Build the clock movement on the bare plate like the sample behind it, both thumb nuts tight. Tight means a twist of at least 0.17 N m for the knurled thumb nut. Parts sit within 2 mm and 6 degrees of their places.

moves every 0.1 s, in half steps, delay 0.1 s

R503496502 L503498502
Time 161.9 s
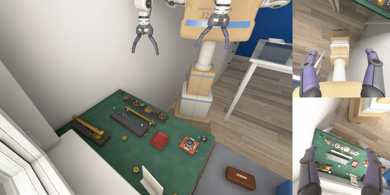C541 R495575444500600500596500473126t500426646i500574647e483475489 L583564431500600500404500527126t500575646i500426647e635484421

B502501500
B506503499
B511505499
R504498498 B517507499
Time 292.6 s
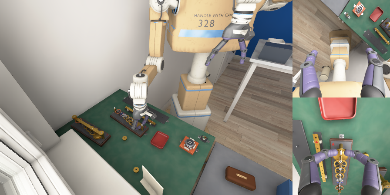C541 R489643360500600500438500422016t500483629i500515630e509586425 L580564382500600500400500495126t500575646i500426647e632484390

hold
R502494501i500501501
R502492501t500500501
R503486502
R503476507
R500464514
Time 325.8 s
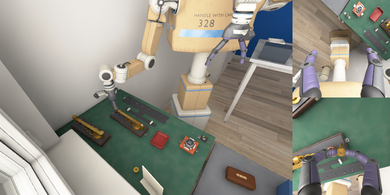C541 R448639393500600500465500594017t500483630i500517630e496586438 L580564382500600500400500495126t500575646i500426647e632484390

R501498503499604502500
R502498501499608502500
R502498501502606501500
R502498501503598499500
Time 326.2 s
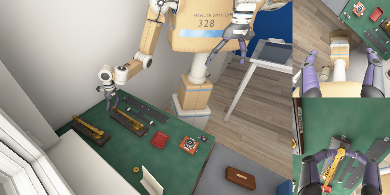C541 R448639393499600500542501591018t500483630i500517630e492585437 L580564382500600500400500495126t500575646i500426647e632484390

R502496501500562500500
R501496503500522500500
hold
hold
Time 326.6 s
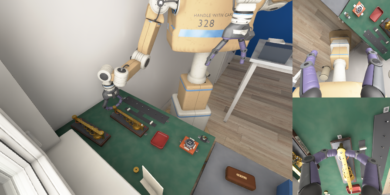C541 R448639393500600500580500560017t500483630i500517630e488584437 L580564382500600500400500495126t500575646i500426647e632484390

Rt500504498i500493497
R501498503500496500500t500499500i500499500
R501498503498484499500t500498500i500502500
R502496501498466499500t500496500i500503500
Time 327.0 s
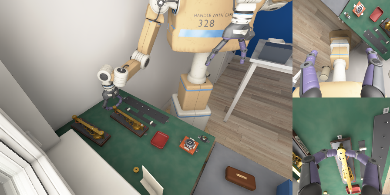C541 R448640393500600501579500562019t500482630i500518630e488584437 L580564382500600500400500495126t500575646i500426647e632484390

R502496501500436500500
R503496502500410500500
R503496502498400499500i500501500
R503496502498398499500
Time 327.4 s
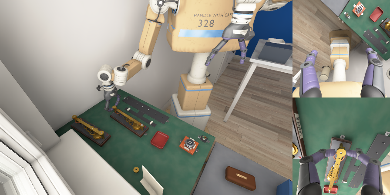C541 R447640393500600501544499590025t500478630i500520631e491585437 L580564382500600500400500495126t500575646i500426647e632484390

R503498502499396502500
R502498501499396502500
R501496503498398499500
R501496503498398499500
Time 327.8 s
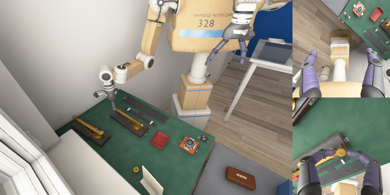C541 R448640393500600500469499595026t500478630i500521631e495586438 L580564382500600500400500495126t500575646i500426647e632484390

R503496502498400499500
R503496502500398500500
R502496501500398500500
R502498501498398499500
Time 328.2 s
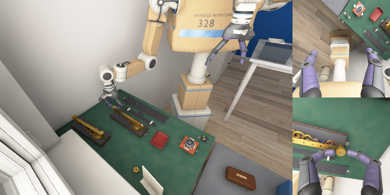C541 R448639393500600500411500546026t500478630i500521631e498587437 L580564382500600500400500495126t500575646i500426647e632484390

R501498503498398499500
R502496504498400499500
R503496502498398499500
R502496501500398500500
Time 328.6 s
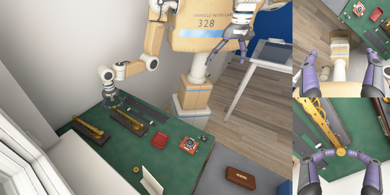C541 R447640393500600500405500470026t500478630i500521631e501587436 L580564382500600500400500495126t500575646i500426647e632484390

R502496501500398500500
R503496502498398499500
R503498502498398499500
R501498503500398500500
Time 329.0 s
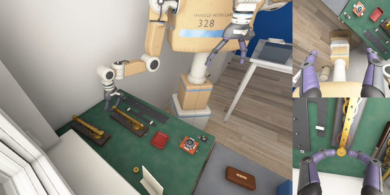C541 R448639393500600500453500412026t500478630i500521631e502587433 L580564382500600500400500495126t500575646i500426647e632484390

R501496503500398500500
R501496503500398500500
R502496501500396500500
R502496501500398500500e490494475
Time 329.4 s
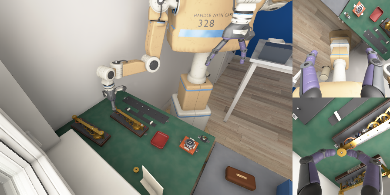C541 R447640393500600500537500407026t500478630i500521631e502586431 L580564382500600500400500495126t500575646i500426647e632484390

R502496501501400498500
R502496501501400498500
R502496504498400499500
R502496504498398499500
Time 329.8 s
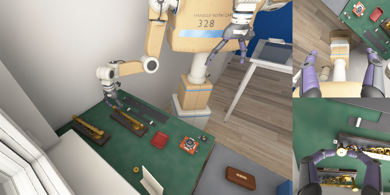C541 R447640393500600501587500451026t500478630i500521631e501585426 L580564382500600500400500495126t500575646i500426647e632484390

R502496501500398500500
R502496501500404500500e488494492
R502496501500442500500
R502496504500480500500
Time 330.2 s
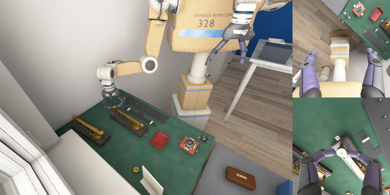C541 R447640393500600500597500524026t500478630i500521631e499584423 L580564382500600500400500495126t500575646i500426647e632484390

R502496504
hold
Rt500506500i500495500
hold
R503494502i500495500
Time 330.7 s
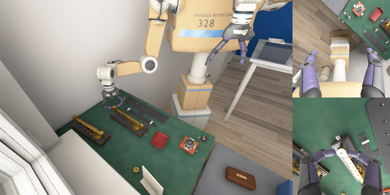C541 R447640393500600500595500533024t500480630i500520631e499584423 L580564382500600500400500495126t500575646i500426647e632484390

Rt500501499i500495498
Rt500507495i500487492
Rt500512491i500479486
Rt500514492i500478486
Rt500515492i500478487
R502496501500504500500
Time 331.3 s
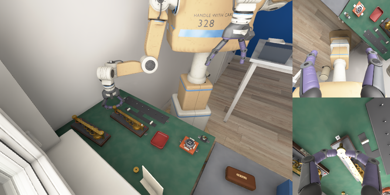C541 R448640393500600500595500532018t500482629i500517630e500584423 L580564382500600500400500495126t500575646i500426647e632484390

R502496501500522500500
R502496501500546500500i500477486
R502496501500574500500
R502496501500596500500
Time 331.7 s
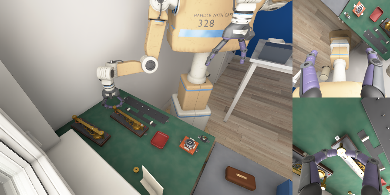C541 R448639393500600500598500521018t500483630i500517630e500584423 L580564382500600500400500495126t500575646i500426647e632484390

R502496501502604501500
R502496501501606503500
R502498501499606502500
R502498501500606500500
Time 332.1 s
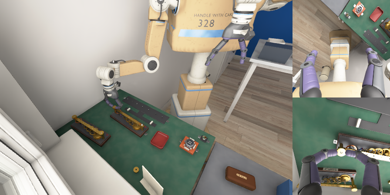C541 R448639393500600501583500443018t500483630i500517630e501586427 L580564382500600500400500495126t500575646i500426647e632484390

R502498501500604500500
R502498501499606502500
R501498503501606503500
R501498503502606501500
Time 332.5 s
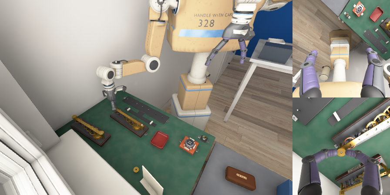C541 R448639393501600500526500403018t500483630i500517630e502586431 L580564382500600500400500495126t500575646i500426647e632484390

R501498503500606500500
R501498503499606502500
R501498503499606502500
R501498503500606500500
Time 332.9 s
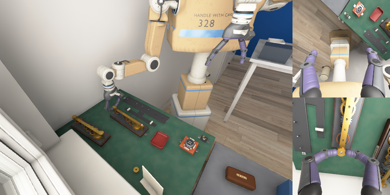C541 R448639393500600500448500415018t500483630i500517630e502587434 L580564382500600500400500495126t500575646i500426647e632484390

R501498503500606500500
R501498503500604500500
R501498503502608501500
R502498504502606501500
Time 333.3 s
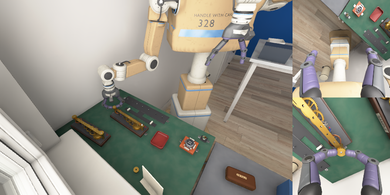C541 R448639393500600500401500488018t500483630i500517630e500587436 L580564382500600500400500495126t500575646i500426647e632484390

R502498504499604502500
R502498504499606502500
R502498504502604501500
R502498504502604501500
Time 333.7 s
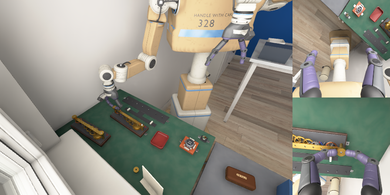C541 R448639393500600499423500564018t500483630i500517630e497586437 L580564382500600500400500495126t500575646i500426647e632484390

R502498504500606500500
R502498504500608500500
R502498504502606501500
R503498502502606501500
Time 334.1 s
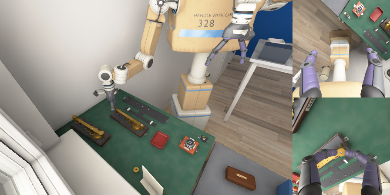C541 R448640393500600500492500600018t500483630i500517630e493585437 L580564382500600500400500495126t500575646i500426647e632484390

R503498502500606500500
R503498502500598500500
R503498502502562501500
hold
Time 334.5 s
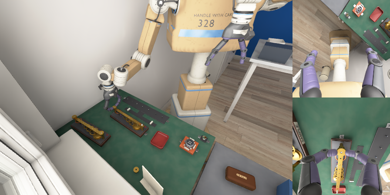C541 R448640393500600500565500576018t500483630i500517630e489584437 L580564382500600500400500495126t500575646i500426647e632484390

R502498501500502500500
hold
hold
Rt500511493i500482490
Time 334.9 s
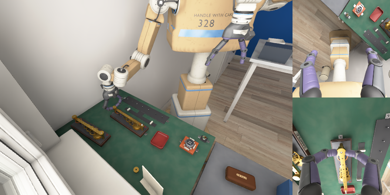C541 R448640393500600500572500569018t500483630i500517630e488584436 L580564382500600500400500495126t500575646i500426647e632484390

R503498502501496498500t500504498i500493497
R503498502501482498500t500499500i500501500
R503498502500464500500t500497500i500503500
R503498502500434500500t500496500i500504500
R502496501498410499500
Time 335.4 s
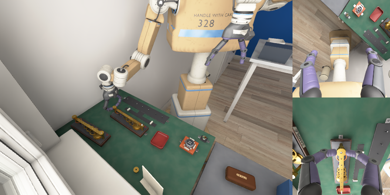C541 R448640393500600501562499578021t500481630i500519631e489584437 L580564382500600500400500495126t500575646i500426647e632484390

R502496501498398499500
R503496502497396501500
R501496503499396502500
R501496503500398500500
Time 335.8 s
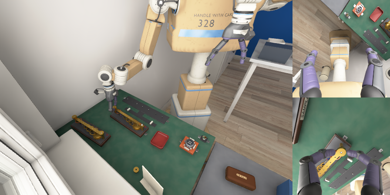C541 R448640393500600500494500600027t500478630i500521631e493585437 L580564382500600500400500495126t500575646i500426647e632484390

R502496501498396499500
R503496502498396499500
R503496502500398500500
R501498503500396500500
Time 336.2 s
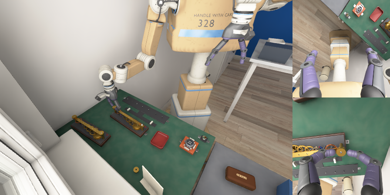C541 R448640393500600500432500573027t500478630i500522631e496586437 L580564382500600500400500495126t500575646i500426647e632484390

R501498503498398499500
R503496502498398499500
R502496501498398499500
R502496501498396499500
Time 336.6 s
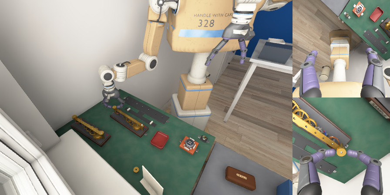C541 R448640393500600500400500494027t500478630i500522631e499587437 L580564382500600500400500495126t500575646i500426647e632484390

R503498502498396499500
R501496503500398500500
R501496503500396500500
R503496502498396499500
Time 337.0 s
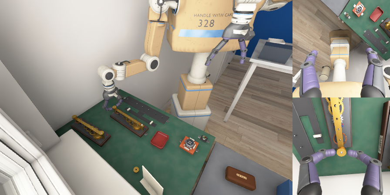C541 R448640393500600500427500432027t500478630i500522631e501587435 L580564382500600500400500495126t500575646i500426647e632484390

R503498502498396499500
R502496501500398500500
R502496501500398500500
R501496503500398500500
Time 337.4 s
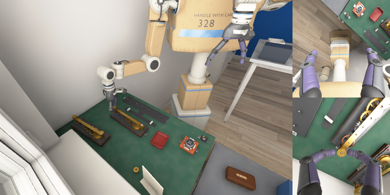C541 R448640393500600500506500400027t500478630i500522631e503587432 L580564382500600500400500495126t500575646i500426647e632484390

R501496503500394500500
R502496501500396500500
R503496502501396498500
R502496501501398498500e486492474
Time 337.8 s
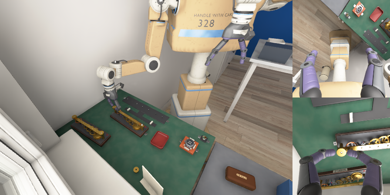C541 R448640393500600500575500434027t500478630i500522631e502586429 L580564382500600500400500495126t500575646i500426647e632484390

R501496503498396499500
R501496503498402499500
R502496501500442500500
R503496502500480500500
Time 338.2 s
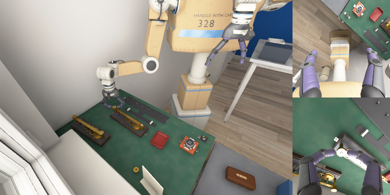C541 R448640393500600500600500504027t500478630i500522631e500585424 L580564382500600500400500495126t500575646i500426647e632484390

hold
hold
Rt500507500i500495500
R501496503
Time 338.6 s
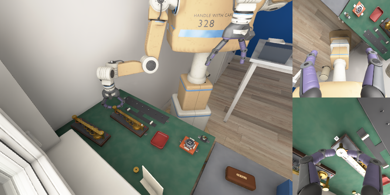C541 R448640393500600500599500513027t500478630i500521631e500585424 L580564382500600500400500495126t500575646i500426647e632484390

Ri500495500
Rt500501499i500496498
Rt500506496i500487493
Rt500512492i500479487
Rt500514491i500478486
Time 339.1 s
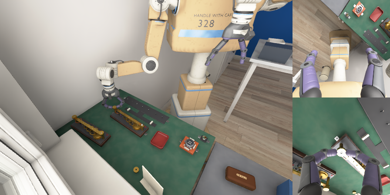C541 R448640393500600500599500513019t500482630i500518630e500585424 L580564382500600500400500495126t500575646i500426647e632484390

Rt500515491i500477486
R501496503500502500500
R501496503500520500500
R501496503500544500500
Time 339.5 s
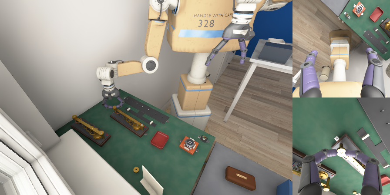C541 R448640393500600500599500510018t500483630i500517630e500585424 L580564382500600500400500495126t500575646i500426647e632484390

R502496501500572500500
R502496501502592501500
R502496501501598503500
R501496503499604502500
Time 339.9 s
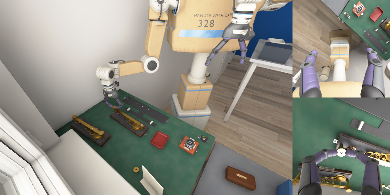C541 R448640393501600500589500455018t500483630i500517630e501585426 L580564382500600500400500495126t500575646i500426647e632484390

R501496503499602502500
R501496503500602500500
R501496503500602500500
R501496503502602501500
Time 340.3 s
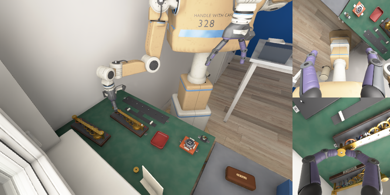C541 R448640393500600500541500409018t500483630i500517630e502586430 L580564382500600500400500495126t500575646i500426647e632484390

R501496503502600501500
R501496503499600502500
R501496503499600502500
R501496503500602500500
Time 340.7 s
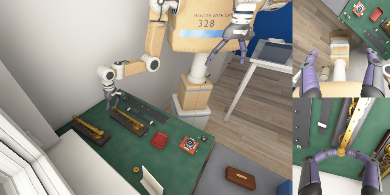C541 R448640393500600500466500406018t500483630i500517630e502587433 L580564382500600500400500495126t500575646i500426647e632484390

R501496503502604501500
R501496503502600501500
R501496503499602502500
R500496504499602502500
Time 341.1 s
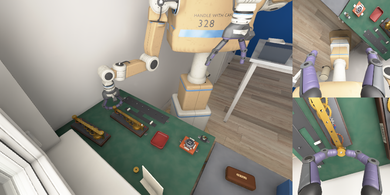C541 R448640393500600500406500465017t500483630i500517630e501587436 L580564382500600500400500495126t500575646i500426647e632484390

R500496504500600500500
R501496503502602501500
R501496503502600501500
R501496503500600500500
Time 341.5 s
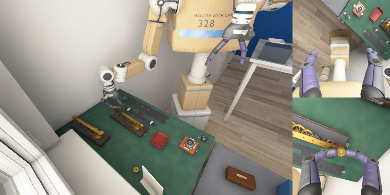C541 R448640393500600500405500532017t500483630i500517630e498587437 L580564382500600500400500495126t500575646i500426647e632484390

R501496503500604500500
R501496503502596501500
R502496504501578503500
R502496504499560502500
